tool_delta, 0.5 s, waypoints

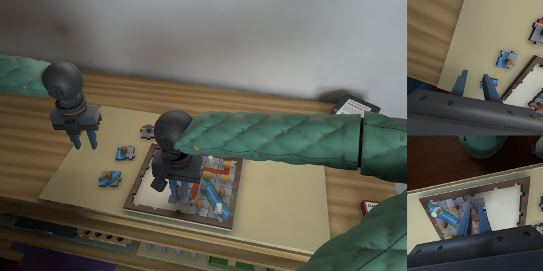R -49 659 467, 0 100 0, -99 0 17, 15. L -314 637 606, 1 100 0, 100 -1 0, 34. Camera 733, 1 70 71, 100 -2 0

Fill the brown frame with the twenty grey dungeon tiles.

R505498524500500503485 L501500501500500500500
